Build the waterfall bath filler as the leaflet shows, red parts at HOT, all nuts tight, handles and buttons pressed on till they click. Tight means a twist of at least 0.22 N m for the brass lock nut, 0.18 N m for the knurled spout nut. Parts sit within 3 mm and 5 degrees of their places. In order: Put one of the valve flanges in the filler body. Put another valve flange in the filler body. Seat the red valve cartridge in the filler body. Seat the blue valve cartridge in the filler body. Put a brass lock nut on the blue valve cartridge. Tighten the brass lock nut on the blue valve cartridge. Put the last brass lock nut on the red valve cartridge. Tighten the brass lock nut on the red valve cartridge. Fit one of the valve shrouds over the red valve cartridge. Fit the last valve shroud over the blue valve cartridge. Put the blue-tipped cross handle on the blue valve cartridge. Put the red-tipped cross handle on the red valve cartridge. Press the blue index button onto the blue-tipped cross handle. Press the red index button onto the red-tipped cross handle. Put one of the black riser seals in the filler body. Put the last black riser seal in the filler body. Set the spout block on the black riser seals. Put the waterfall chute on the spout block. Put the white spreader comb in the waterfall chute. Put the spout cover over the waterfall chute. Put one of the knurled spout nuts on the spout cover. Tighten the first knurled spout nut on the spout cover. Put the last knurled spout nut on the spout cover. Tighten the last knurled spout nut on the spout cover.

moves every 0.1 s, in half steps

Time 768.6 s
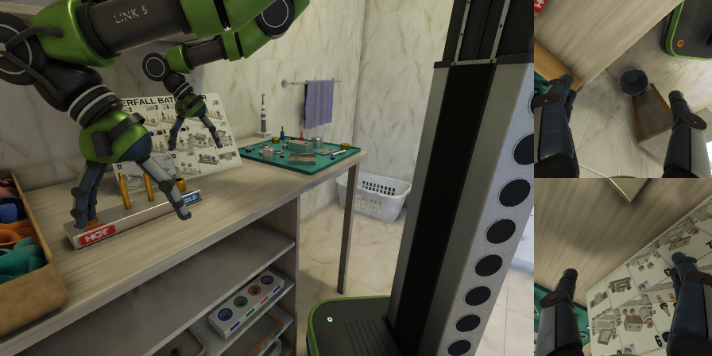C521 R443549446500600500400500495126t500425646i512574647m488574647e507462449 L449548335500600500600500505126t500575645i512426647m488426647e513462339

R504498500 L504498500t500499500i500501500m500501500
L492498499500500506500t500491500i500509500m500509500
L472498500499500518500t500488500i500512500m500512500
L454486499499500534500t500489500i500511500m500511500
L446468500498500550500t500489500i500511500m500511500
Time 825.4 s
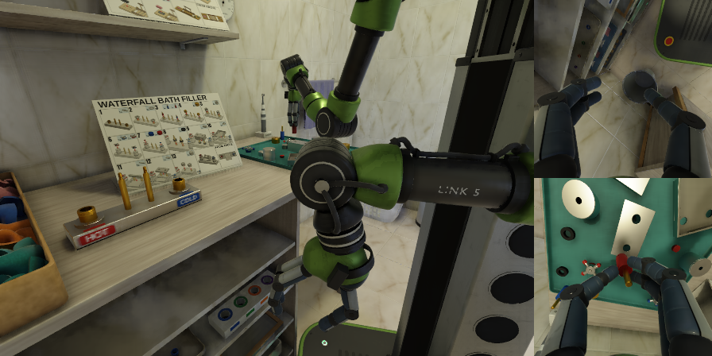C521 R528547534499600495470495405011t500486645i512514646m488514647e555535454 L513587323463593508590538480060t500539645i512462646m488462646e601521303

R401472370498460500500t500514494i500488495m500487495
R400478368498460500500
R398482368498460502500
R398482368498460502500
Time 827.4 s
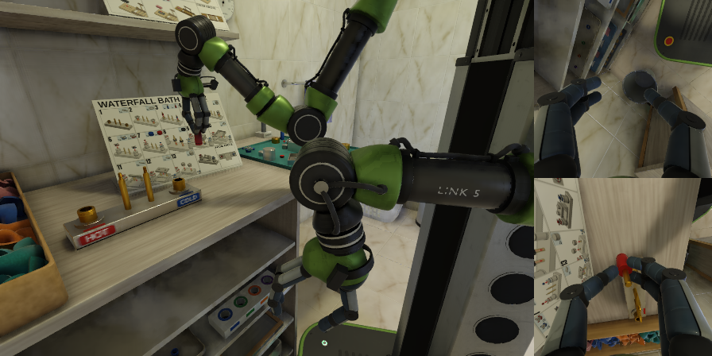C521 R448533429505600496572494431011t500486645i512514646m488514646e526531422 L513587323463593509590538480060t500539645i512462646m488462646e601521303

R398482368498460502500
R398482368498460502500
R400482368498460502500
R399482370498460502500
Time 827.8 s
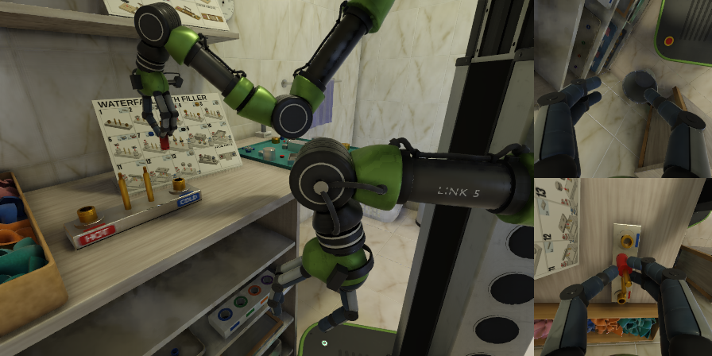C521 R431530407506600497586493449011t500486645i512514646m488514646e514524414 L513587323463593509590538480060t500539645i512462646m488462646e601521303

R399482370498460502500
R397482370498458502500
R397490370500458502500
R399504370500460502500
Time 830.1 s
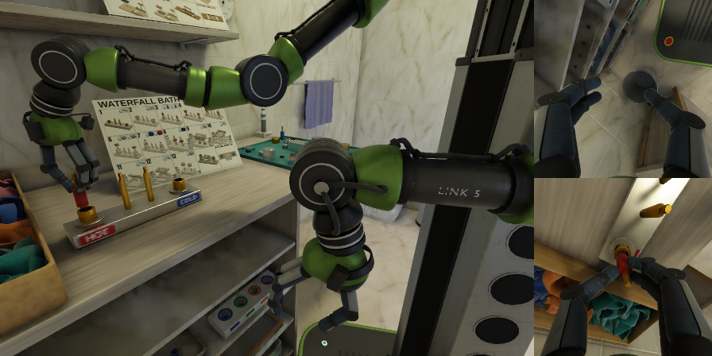C521 R402550369506600499599494488011t500486645i512514646m488514646e497503397 L513587323463593509590538480060t500539645i512462646m488462646e601521303

hold
R504500502500500498500
R504502506500500496500
R505504508500500494500
R506508506
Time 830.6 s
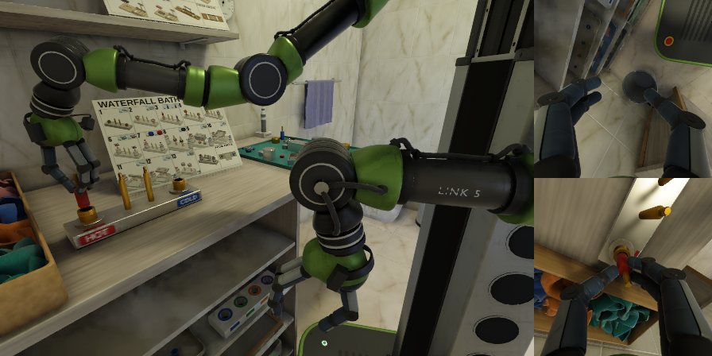C521 R402550369508600499599492488011t500486645i512514646m488514646e496502397 L513587323463593509590538480060t500539645i512462646m488462646e601521303

R504510504t500513495i500488495m500487495
R504512502
R502514502
R502514500
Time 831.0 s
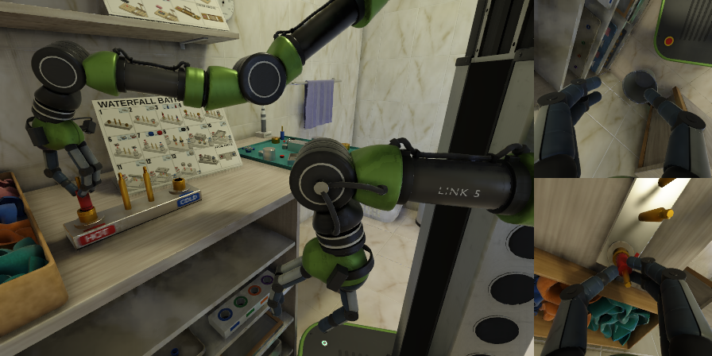C521 R402552370509600499599491488011t500486645i512513646m488513646e496502397 L513587323463593509590538480060t500539645i512462646m488462646e601521303

R504516500
R504520502
R502498502
hold
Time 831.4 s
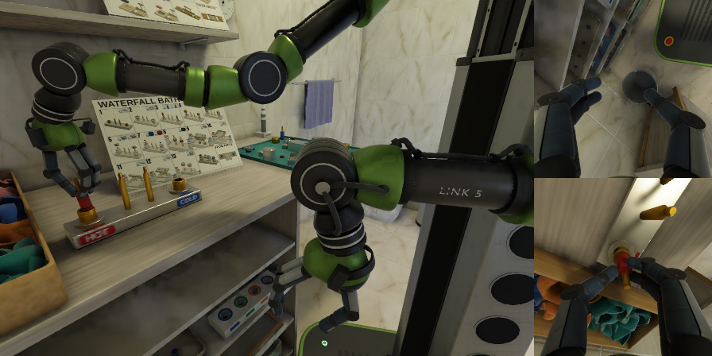C521 R402552369509600499599491488010t500486645i512513645m488513646e496501397 L513587323463593509590538480060t500539645i512462646m488462646e601521303

hold
hold
hold
hold
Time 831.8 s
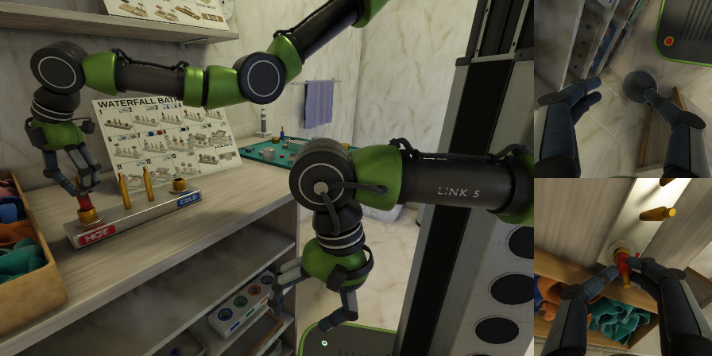C521 R402552370509600499599491488010t500486645i512513645m488513646e496502397 L513587323464593509590537480060t500539645i512462646m488462646e601521303

R504498502t500509498i500493498m500491497
R504496502
R504494502t500509497
R504494500i500492497
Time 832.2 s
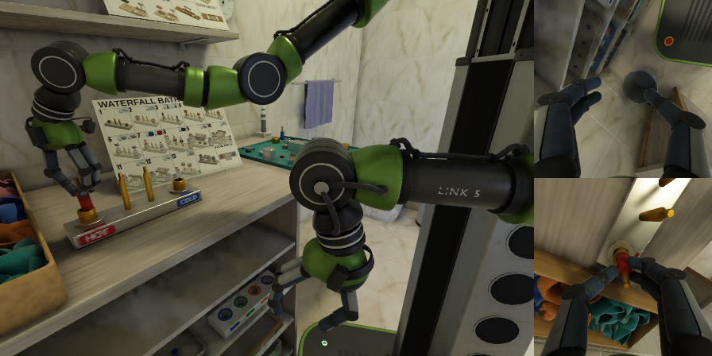C521 R402552370509600499599491488011t500485646i512514646m488514646e496502397 L513587323463593509590538480060t500539645i512462646m488462646e601521303

R504496498502500502500
R502502498
R502508498
R502512500500500500500
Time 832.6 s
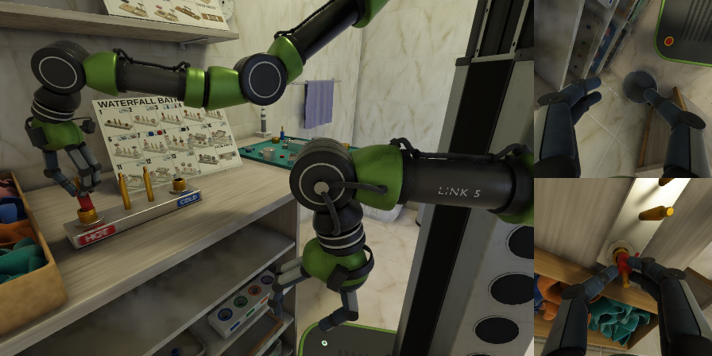C521 R402552369508600500599492488011t500485645i512513646m488514646e496502397 L513587323463593509590538480060t500539645i512462646m488462646e601521303

R504514502t500510496m500490496
R504518502t500512495i500491497m500489496
R504524502t500514494i500490496m500489495
R502498502500500500500t500515494m500488496
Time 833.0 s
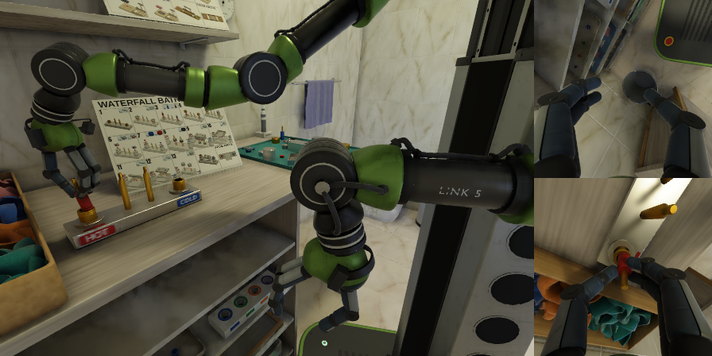C521 R402553369508600500599492488010t500485645i512513645m488513646e496501397 L513587323463593509590538480060t500539645i512462646m488462646e601521303

hold
Rm500489496
R504498502
hold
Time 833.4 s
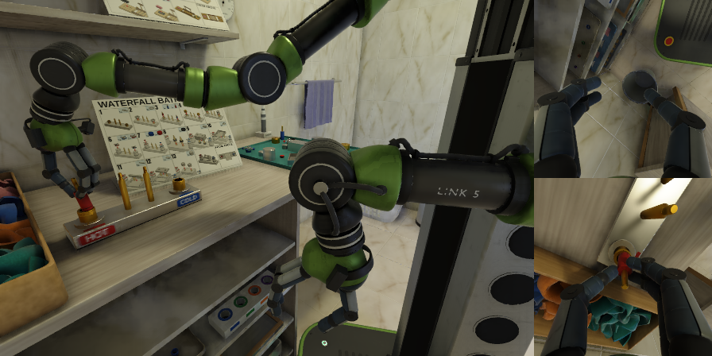C521 R402552369508600500599492488010t500486645i512513645m488513646e496502397 L512587323464593509590537480060t500539645i512462646m488462646e601521303

hold
R504500502
R504502502
R506504502
hold
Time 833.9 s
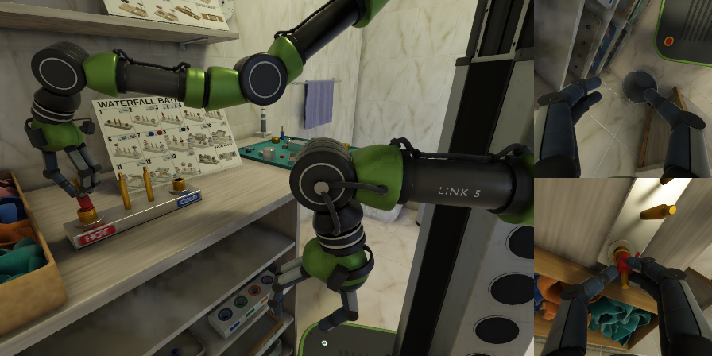C521 R402552369508600500599492488010t500486645i512513645m488513646e496502397 L513587323463593509590538480060t500539645i512462646m488462646e601521303

R506506502
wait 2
R504504502
R504502502
hold
R504500504
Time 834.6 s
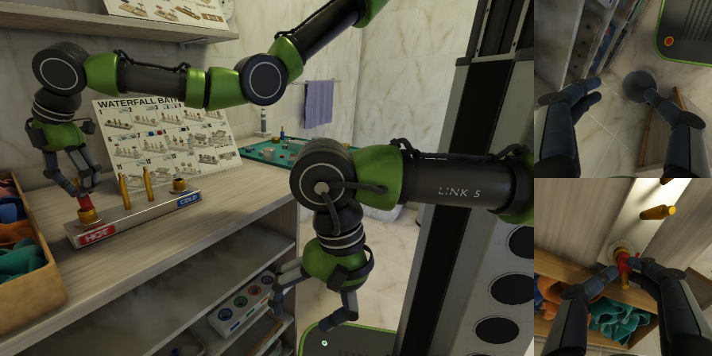C521 R402552369508600500599492488010t500486645i512513645m488513646e496502397 L513587323463593509590538480060t500539645i512462646m488462646e601521303

R506500504
hold
R506498500
hold
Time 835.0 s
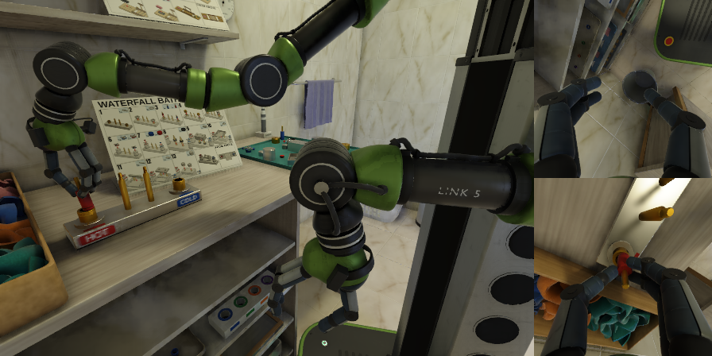C521 R403552369508600500599492488010t500486645i512513645m488513646e497503397 L513587323463593509590538480060t500539645i512462646m488462646e601521303

R502502498
R502504500
R502506500
hold
hold
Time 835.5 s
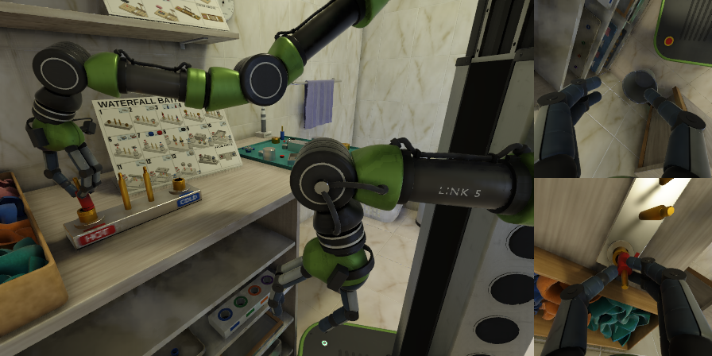C521 R403552369508600500599492488010t500486645i512513645m488513646e496502397 L513587323463593509590538480060t500539645i512462646m488462646e601521303

R502502498
R500502496
R502502498
R500500500
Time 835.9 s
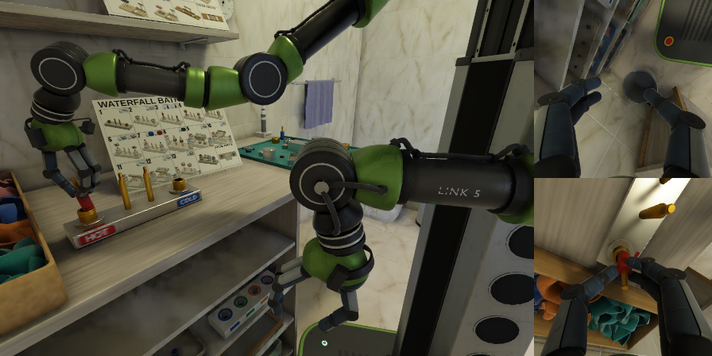C521 R402552369508600500599492488010t500486645i512513645m488513646e496502397 L513587323463593509590538480060t500539645i512462646m488462646e601521303

R500498502
R500500502
R500498502
R500498504
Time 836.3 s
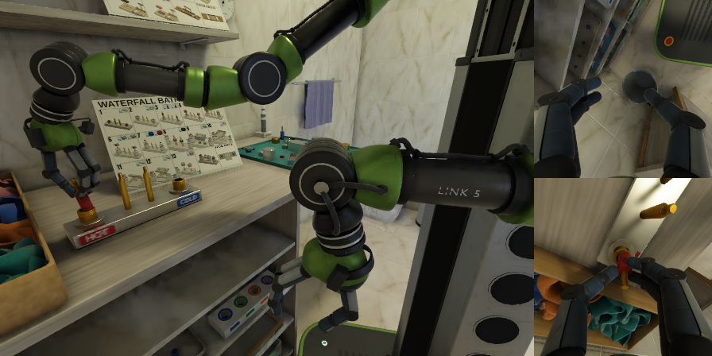C521 R402552369508600500599492488010t500486645i512513645m488513646e496502397 L513587323463593509590538480060t500539645i512462646m488462646e601521303

R502500504
R502502504
R502504504
hold
R504506502
hold
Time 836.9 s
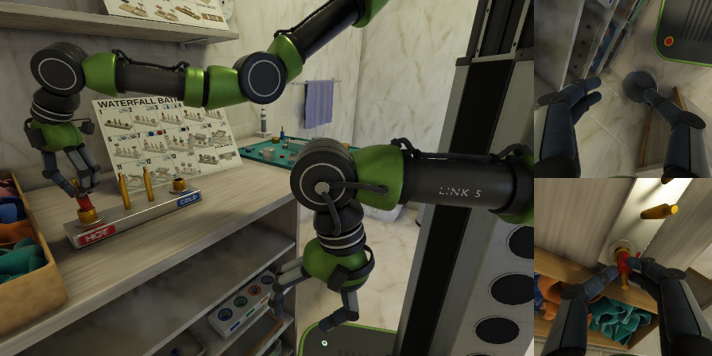C521 R402552369508600500599492488010t500486645i512513645m488513646e496501397 L513587323463593509590538480060t500539645i512462646m488462646e601521303

R504508502
hold
R504508502
hold
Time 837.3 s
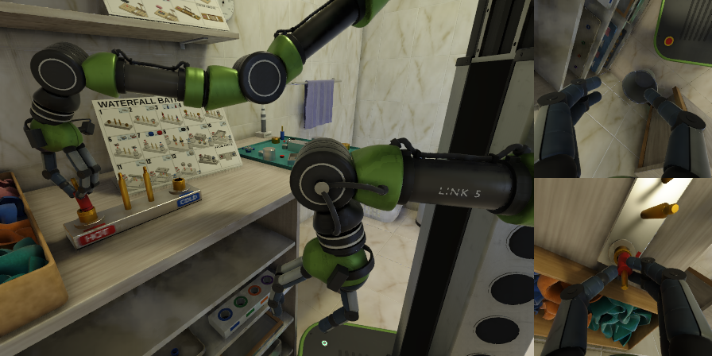C521 R402553369508600500599492488010t500486645i512513645m488513646e496501397 L513587323463593509590538480060t500539645i512462646m488462646e601521303

Rt500515493i500491497
hold
R504508502500500498500
hold
hold
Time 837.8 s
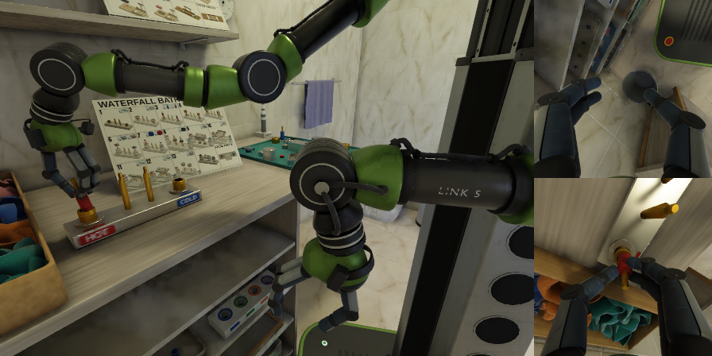C521 R402553369509600500599491488010t500486645i512513645m488513646e495501397 L513587323463593509590538480060t500539645i512462646m488462646e601521303

hold
hold
R506506502
hold
hold
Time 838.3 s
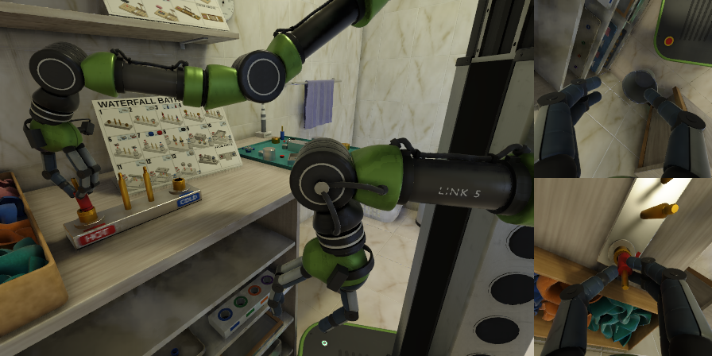C521 R402553369509600500599491488010t500486645i512513645m488513646e495501397 L513587323463593509590538480060t500539645i512462646m488462646e601521303

R504506502
hold
R506504504
R508502507
R506502506
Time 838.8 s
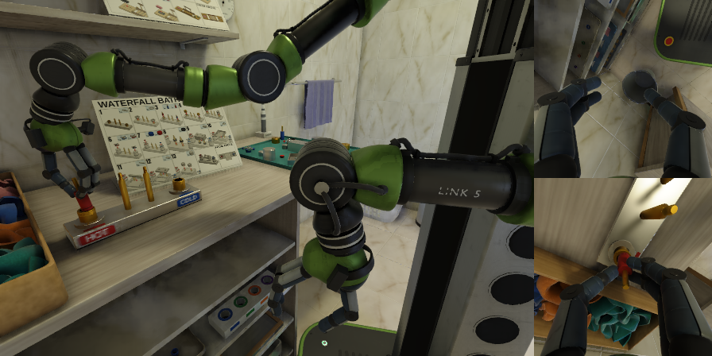C521 R402552369509600500599491488010t500486644i512513645m488513646e496501397 L513587323463593509590538480060t500539645i512462646m488462646e601521303

R506500506
R506500506
hold
R506498502
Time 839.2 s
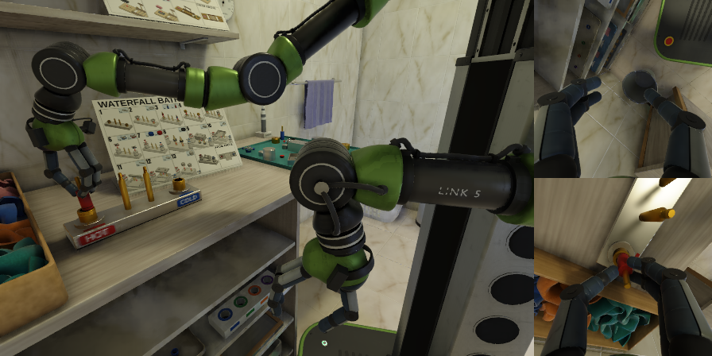C521 R402552370509600500599491488010t500486644i512514646m488514646e496502397 L513587323463593509590538480060t500539645i512462646m488462646e601521303

R506498500
R506500498
R504502498
R502504498t500514495i500489496m500487495
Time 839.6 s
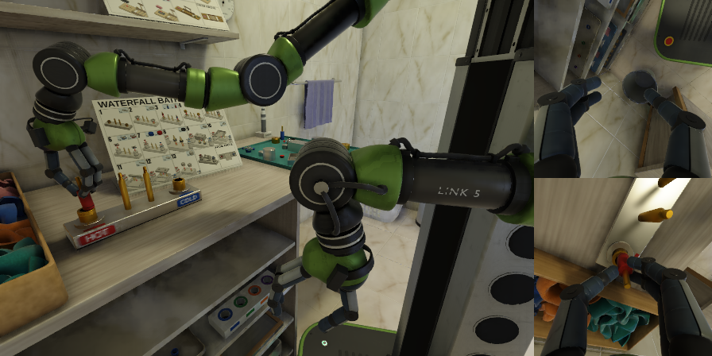C521 R403552370509600500599491488010t500486644i512514646m488514646e496502397 L513587323463593509590538480060t500539645i512462646m488462646e601521303

R502506500
hold
R504506500
R506504498
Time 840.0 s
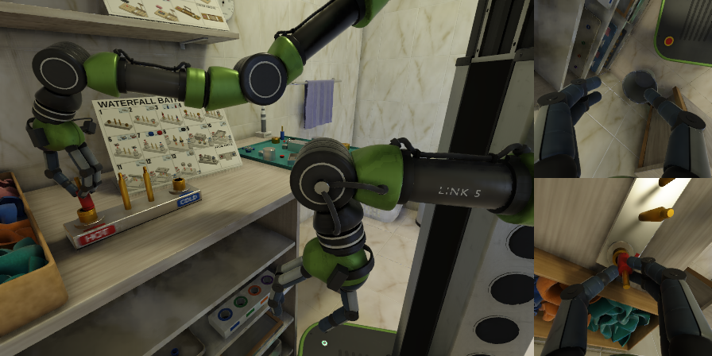C521 R403552370509600500599491488010t500486645i512514646m488513646e496502397 L513587323463593509590538480060t500539645i512462646m488462646e601521303

R506502498
hold
R504500496
R504500494
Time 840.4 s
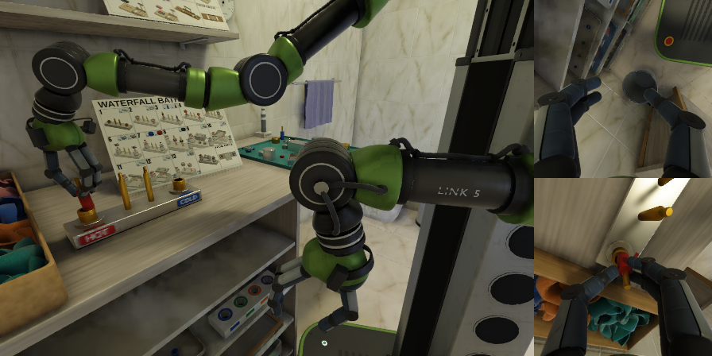C521 R403552369509600500599491488010t500486645i512514646m488514646e496502397 L513587323463593509590538480060t500539645i512462646m488462646e601521303

R504500496
R502498496
R500498498
R500502500
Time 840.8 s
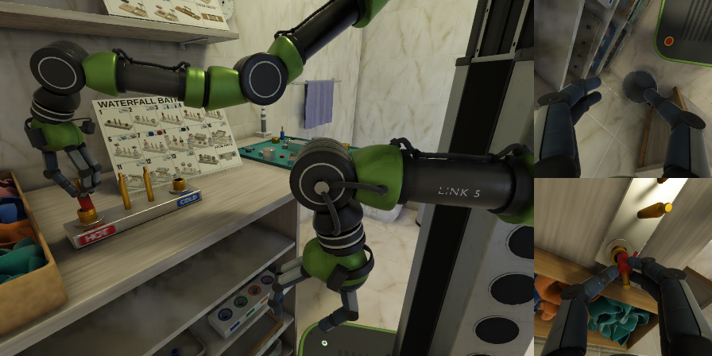C521 R403552369509600500599491488010t500486645i512514646m488514646e496502397 L513587323463593509590538480060t500539645i512462646m488462646e601521303

R500504502
hold
R502504504
hold
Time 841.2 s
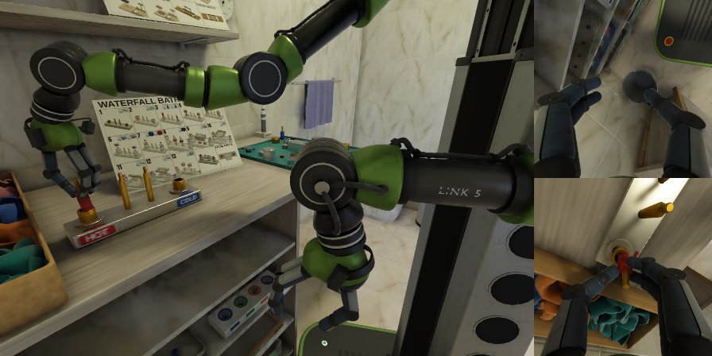C521 R403552369509600500599491488010t500486645i512514646m488514646e496502397 L513587323463593509590538480060t500539645i512462646m488462646e601521303

R500502502
hold
R498502500
R498500502
